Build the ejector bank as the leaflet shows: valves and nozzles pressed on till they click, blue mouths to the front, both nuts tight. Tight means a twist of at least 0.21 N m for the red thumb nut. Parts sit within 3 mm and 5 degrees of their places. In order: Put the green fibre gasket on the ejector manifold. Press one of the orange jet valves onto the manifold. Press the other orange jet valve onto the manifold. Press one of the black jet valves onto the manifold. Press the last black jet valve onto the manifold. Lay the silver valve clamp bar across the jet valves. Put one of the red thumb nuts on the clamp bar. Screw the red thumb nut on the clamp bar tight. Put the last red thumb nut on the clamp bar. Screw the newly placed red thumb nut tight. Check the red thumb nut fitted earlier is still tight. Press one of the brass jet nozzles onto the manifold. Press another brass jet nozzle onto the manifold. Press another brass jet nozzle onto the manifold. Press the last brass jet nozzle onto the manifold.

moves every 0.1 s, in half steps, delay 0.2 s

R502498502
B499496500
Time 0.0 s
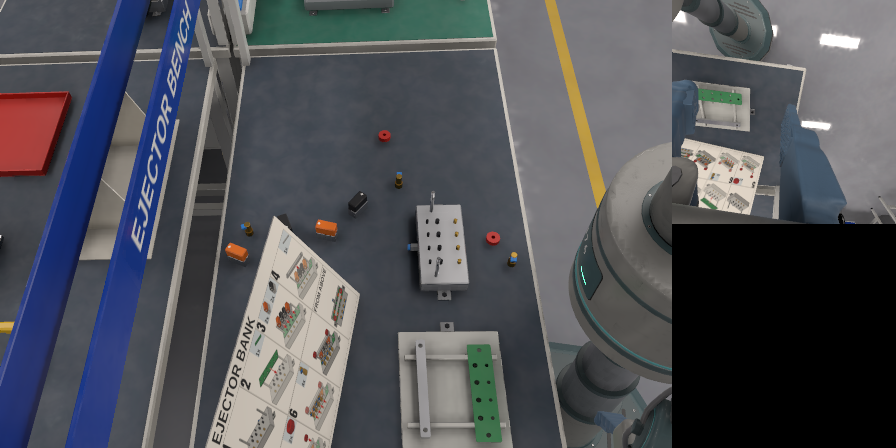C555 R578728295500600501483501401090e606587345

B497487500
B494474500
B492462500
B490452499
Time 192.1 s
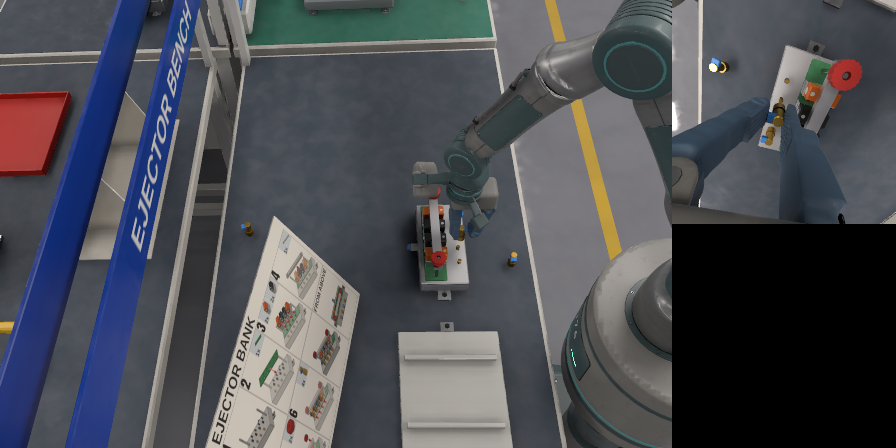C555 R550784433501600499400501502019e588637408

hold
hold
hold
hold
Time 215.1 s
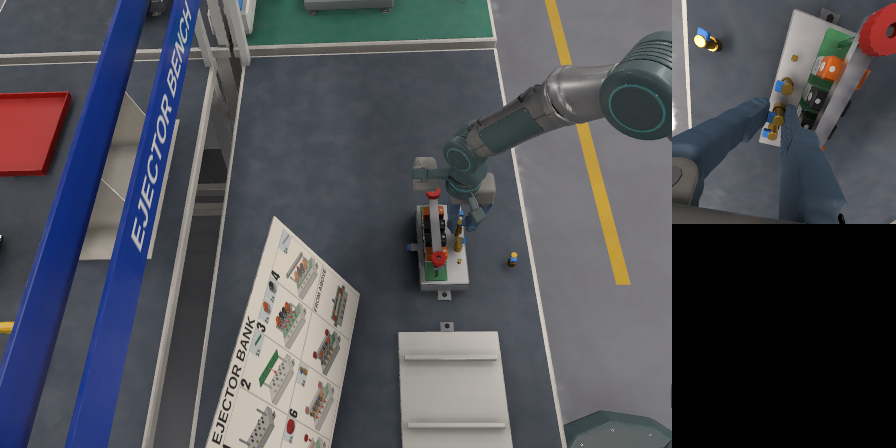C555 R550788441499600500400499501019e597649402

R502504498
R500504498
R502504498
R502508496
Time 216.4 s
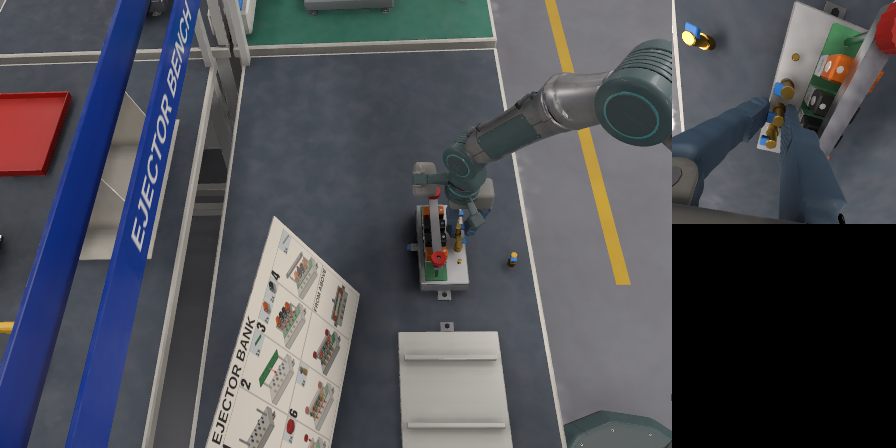C555 R550792442499600500400499501019e596652402

hold
hold
R500494496500500502510
R500494496500500502508
hold
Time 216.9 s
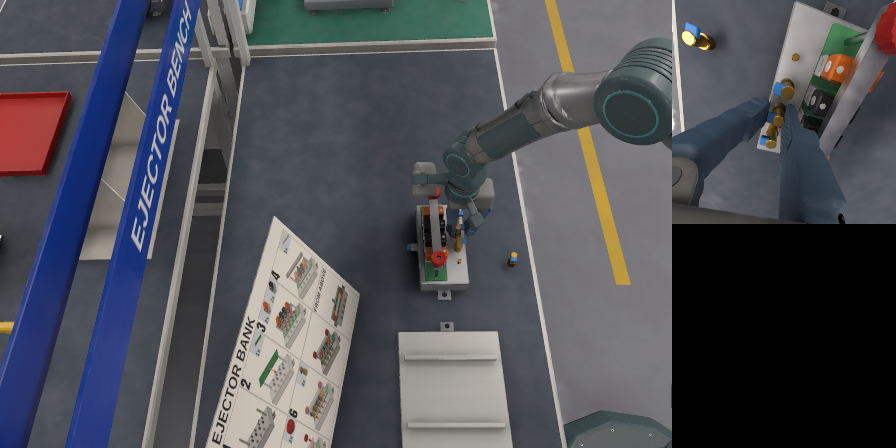C555 R550792442498600500400498501020e596652402

hold
hold
hold
R502486498
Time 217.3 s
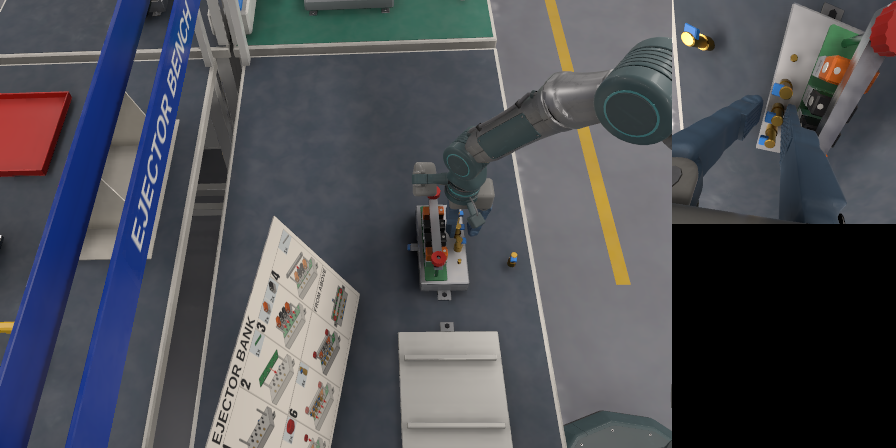C555 R550792441498600500400498501027e596652402

R500472498
R502448498500502500500
R506430496500508500506
R518442493500530498500
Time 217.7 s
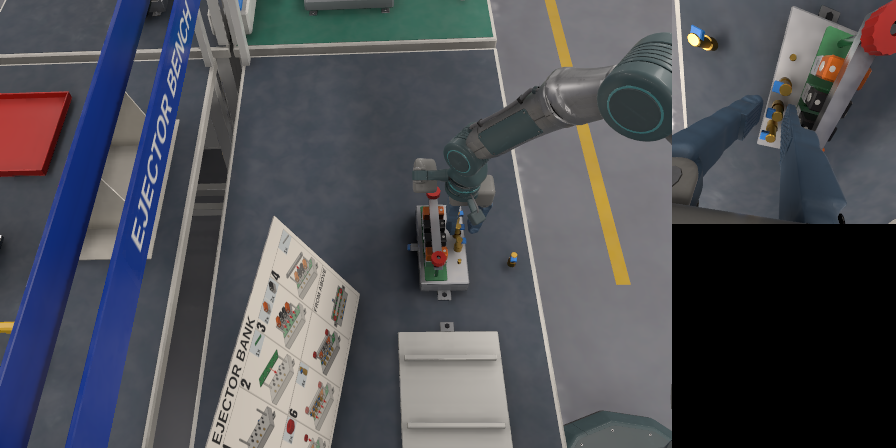C555 R550786441498600500400498502027e597647401

R531468490500556498500
R552498482500578498500
R569514479500592500500
R579522475498596501500
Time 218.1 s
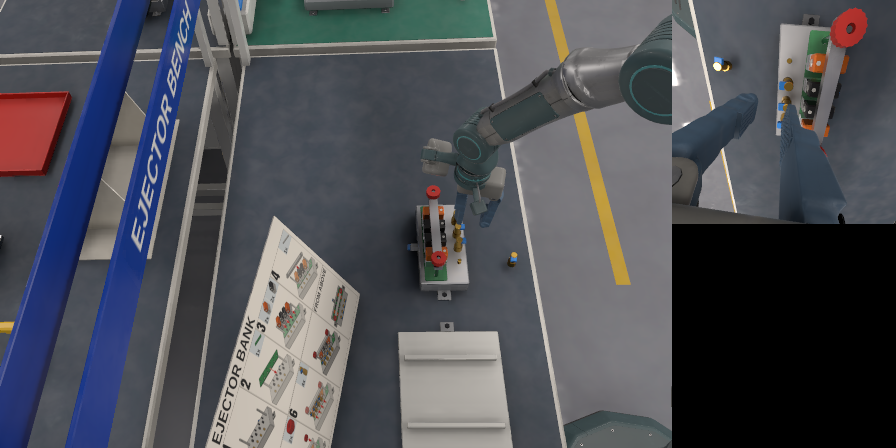C555 R556779439499600501408498539033e601638400

R580522475497596500500
R575524475499596499500
R566524477498596499500
R552522481498590499500
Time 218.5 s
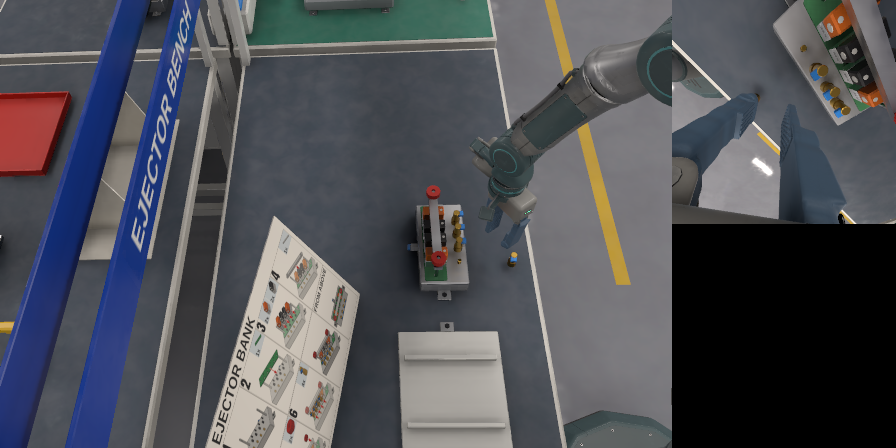C555 R573784434499600501458499591033e605635403

R538520486499580498500
R521516491498554498500
R510512495500526500500
R504506497500510500500
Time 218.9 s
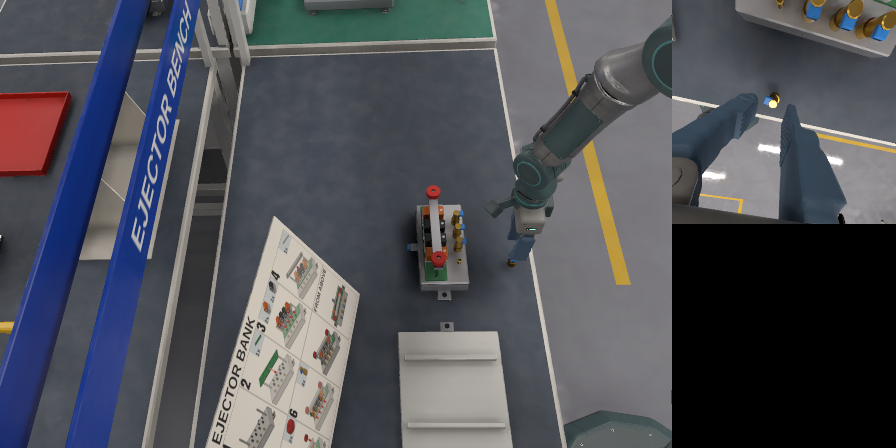C555 R581789432500600500514500599033e607636405

R504502497
R502498498
hold
hold
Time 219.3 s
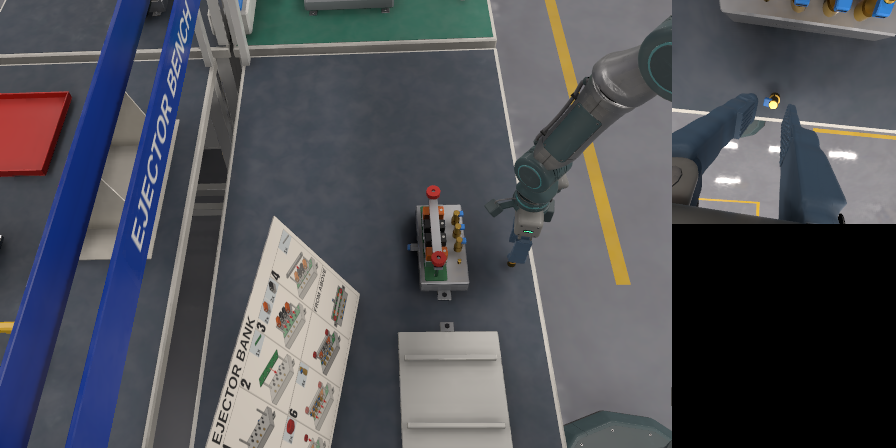C555 R581790432500600500519500598033e606637405

R501500494
R500502492
R500508490
R498514492
R499522494
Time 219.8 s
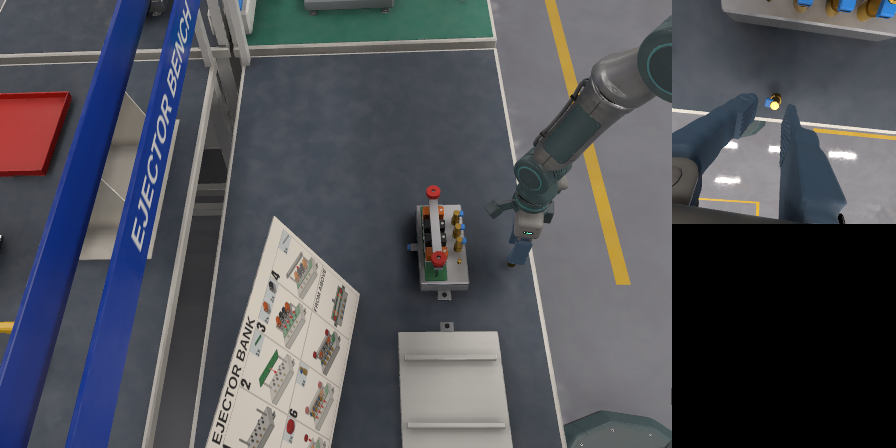C555 R581791431500600500519500598033e606638405

R502528498
R502528498
R502522498
R501516496
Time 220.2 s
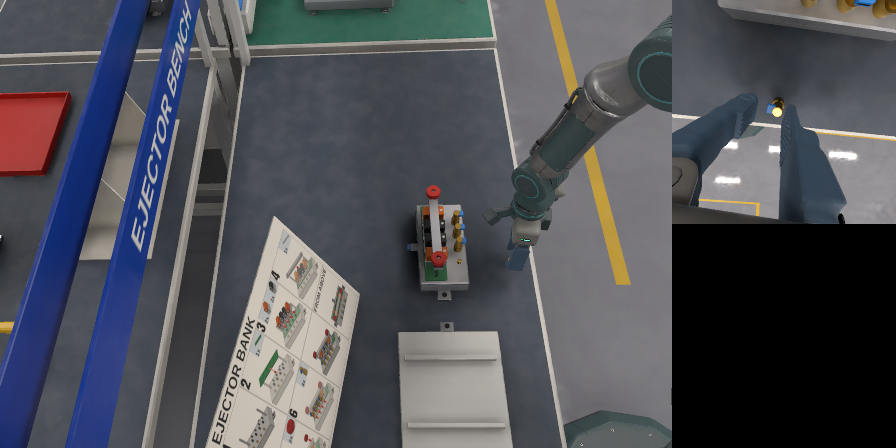C555 R581797430500600500519500598033e604643407

R501510496
R501504496
hold
R502498498
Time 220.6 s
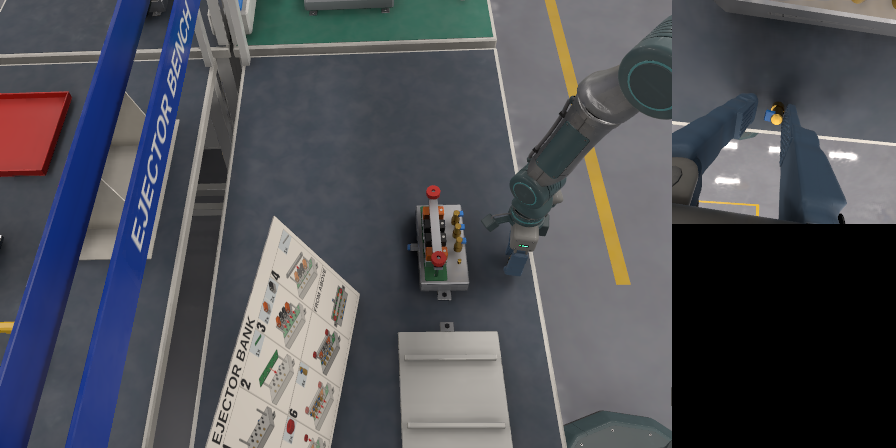C555 R581801430500600500519500598033e603646407

R502498498500500500476
hold
hold
hold
hold
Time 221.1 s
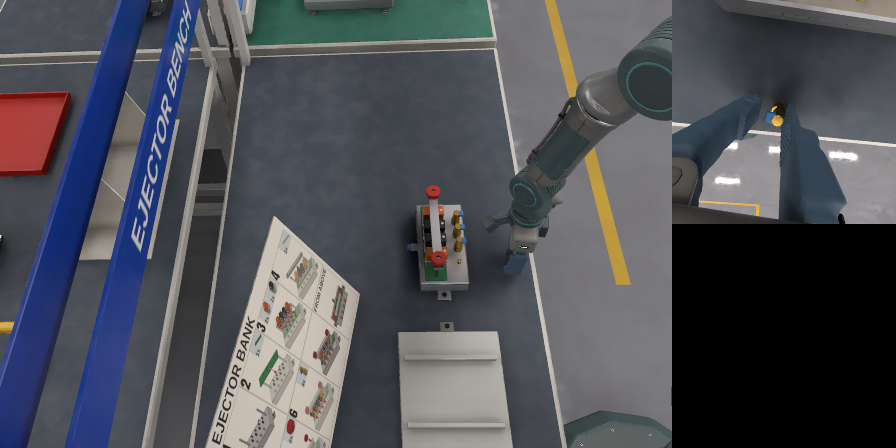C555 R581801430500600500519500598020e603646407

hold
hold
hold
R502486498
R500472498502496500500
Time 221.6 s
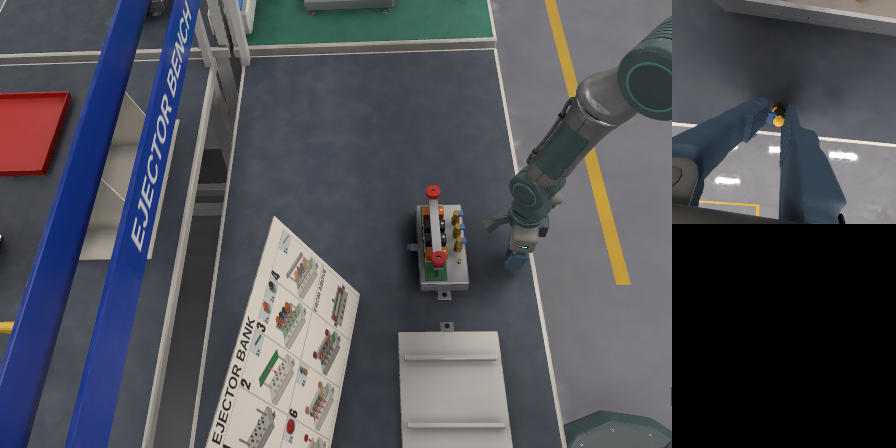C555 R581801430500600500519500598019e603646407

R491446496502478500500
R480422492500456500500
R460420489498428498500
R440436486498408498500
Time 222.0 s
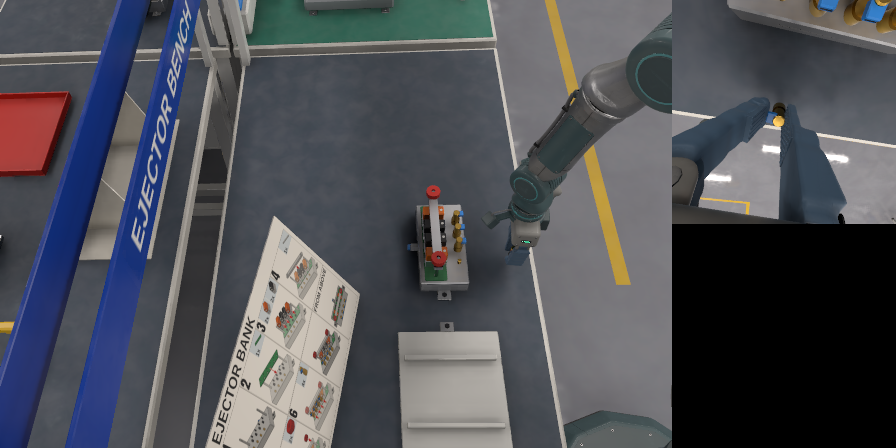C555 R578790429500600501501499600019e604637403

R423462484500400500500
R419484483500398500500
R426496485500398500500
R432496486499400502500
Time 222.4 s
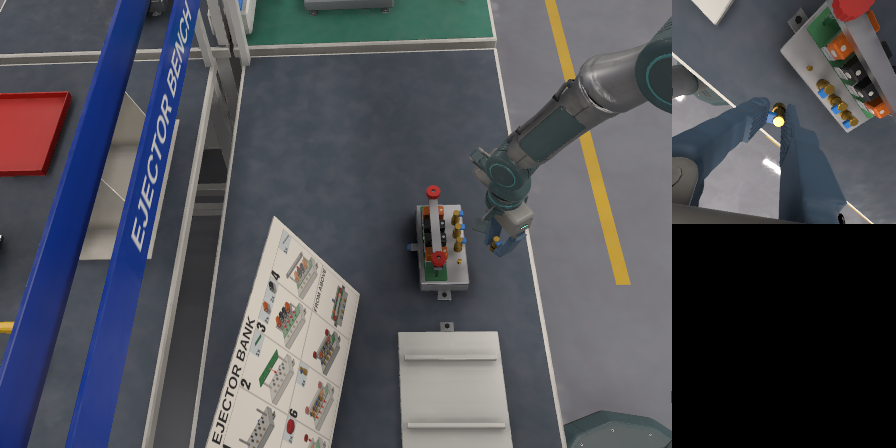C555 R563782427501600500434501575019e599634396

R449496489500406503500
R466502490501414502500
R482514495501442502500
R494528497500472500500
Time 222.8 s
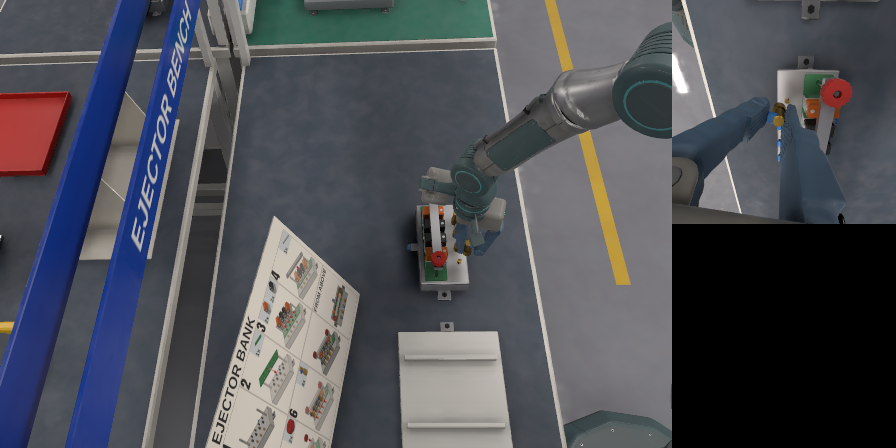C555 R551782425501600500401501513019e594638393

R500526498
R500516498500498502500
hold
hold
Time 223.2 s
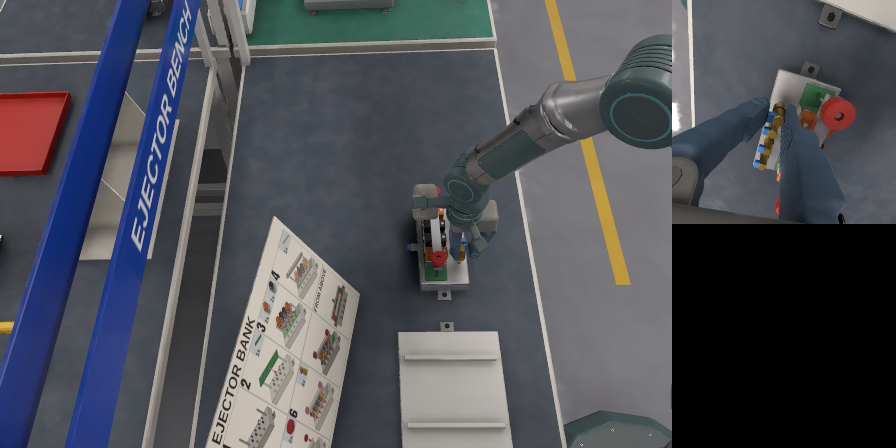C555 R550788425501600500400501500019e593643393

R502496498
hold
hold
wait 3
R502500498500500502500
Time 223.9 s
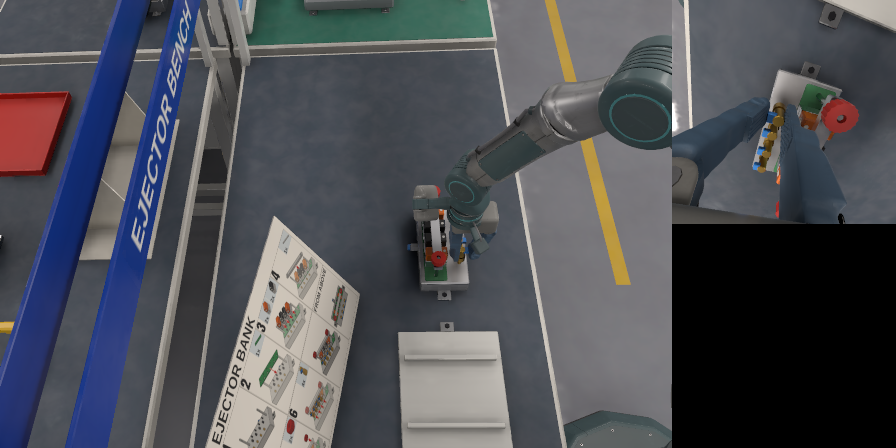C555 R550788425500600500400500500019e593643394

R502502500500500504500
R502504500
R502504498
R502504498
R502504498
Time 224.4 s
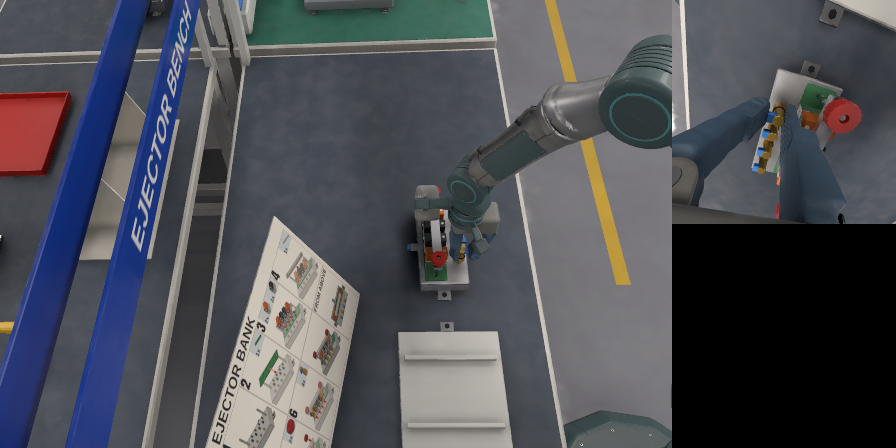C555 R550789425499600500400499500019e593644394

R502508498
R502512498
R502514498
R502516498
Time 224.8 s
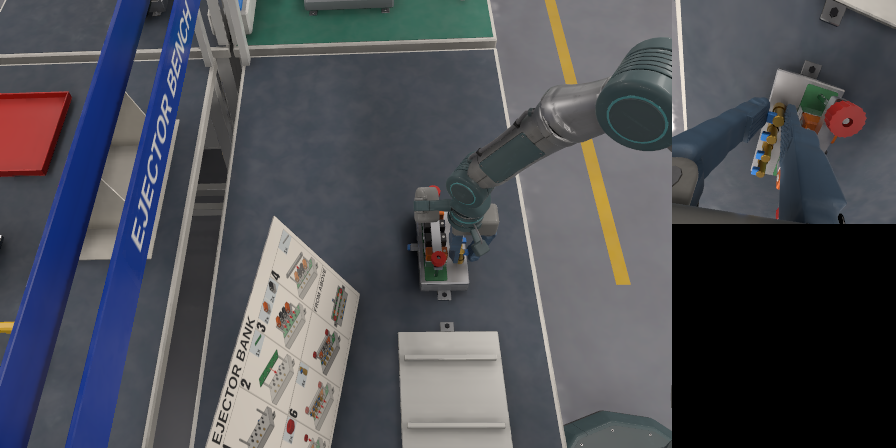C555 R550791425499600500400499500019e592646395

R502518498
hold
R502506498
R500502498
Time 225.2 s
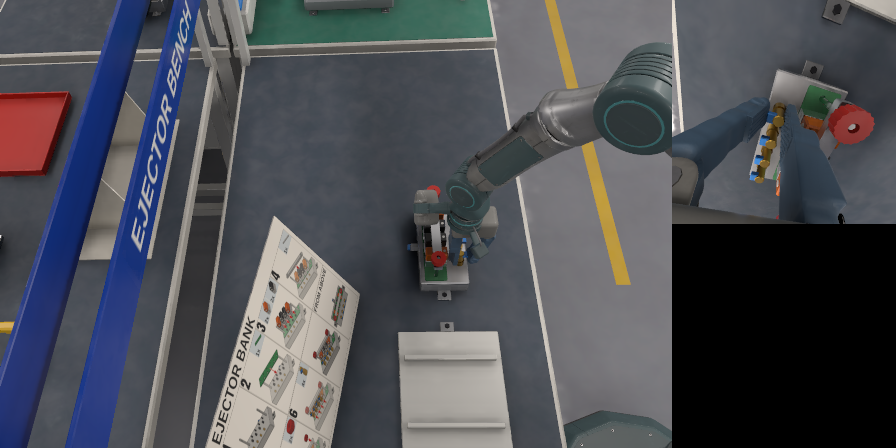C555 R550792425499600500400499501019e592647395

R500498498
R500496498
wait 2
R500496498500500500510
R500496498500500500509
hold
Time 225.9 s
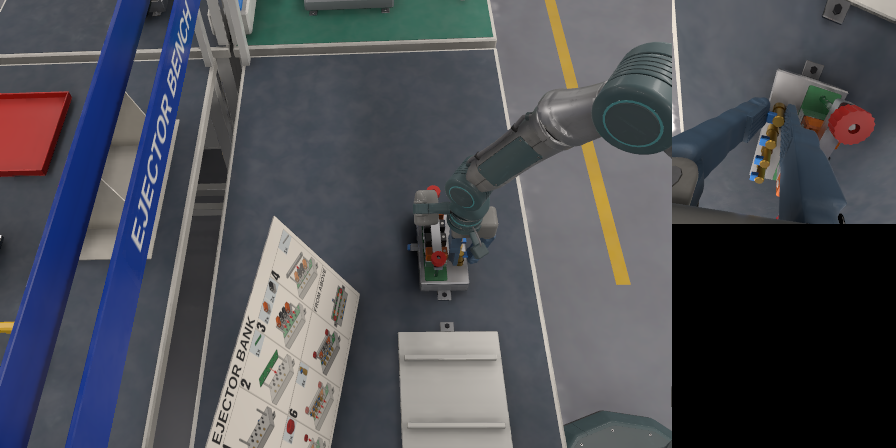C555 R550792425499600500400499501019e592647395

hold
hold
R502496498
hold
hold
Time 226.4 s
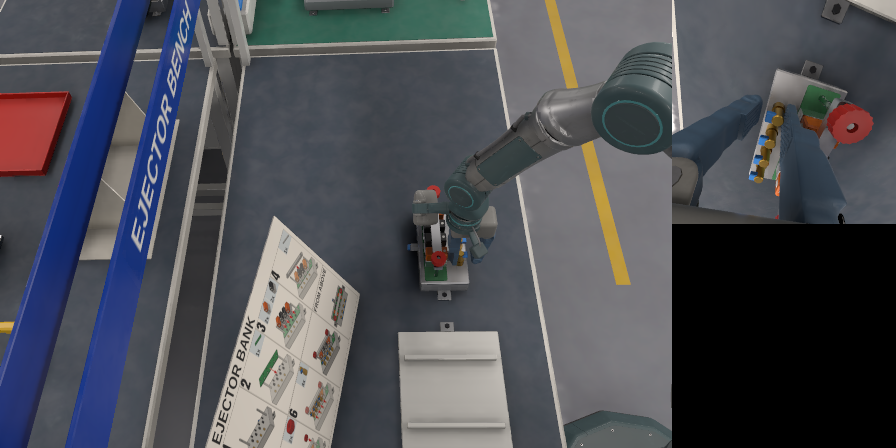C555 R550792425499600500400499501028e592647395

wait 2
R502492498
R500484496
R500464496
R502446496
R504432498
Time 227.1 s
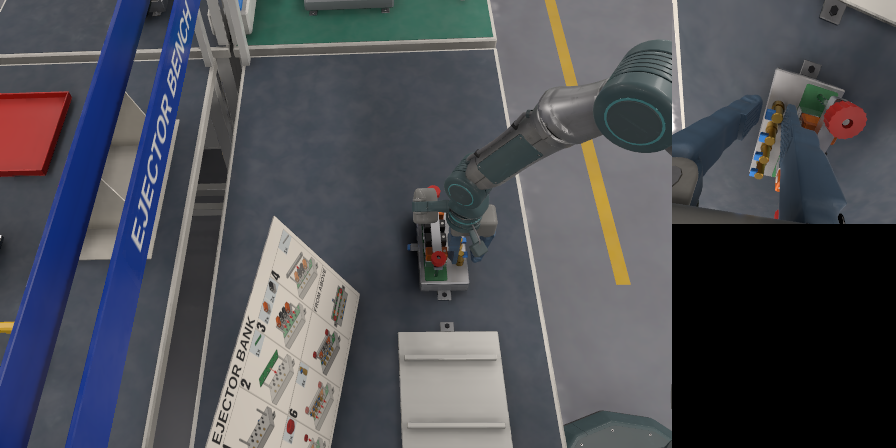C555 R549789425499600500400499501028e592644394

R502422498500500500540
R502418498500500500540
R502420498500500500540
R502428496500500500540
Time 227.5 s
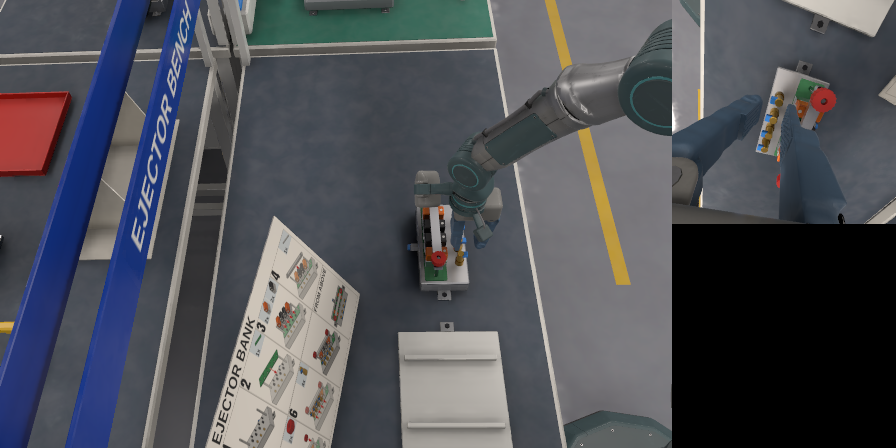C555 R549773425499600500400499501031e597632391

R500440498500500500528
R502460498
R502478498
hold
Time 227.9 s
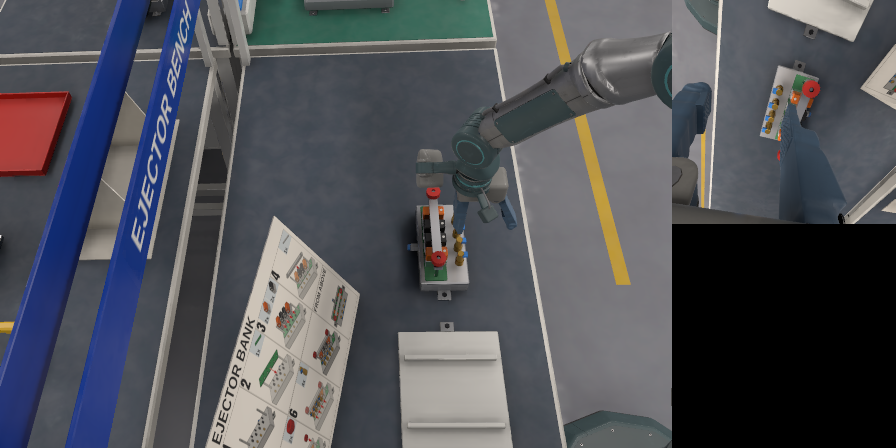C555 R549760425498600500400498501080e601624388

hold
hold
hold
hold
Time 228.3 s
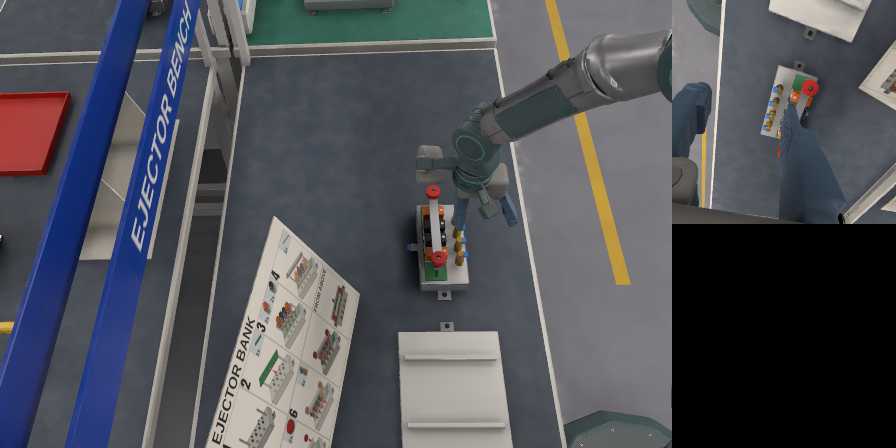C555 R549760425499600500400499501080e601623388

hold
hold
hold
hold
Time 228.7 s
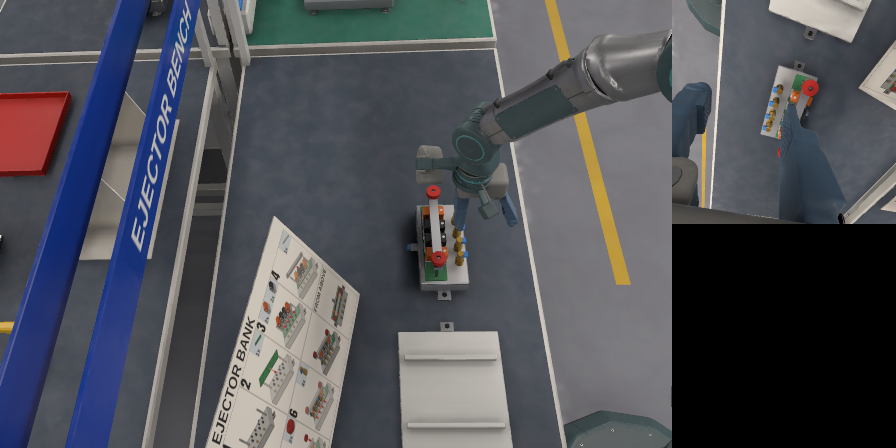C555 R549760425499600500400499501080e601623388

hold
hold
hold
hold
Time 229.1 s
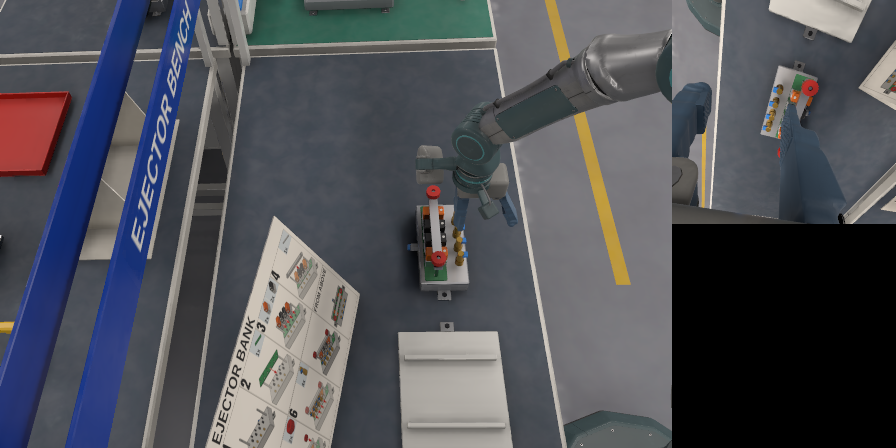C555 R549760425499600500400499501080e601623388

done
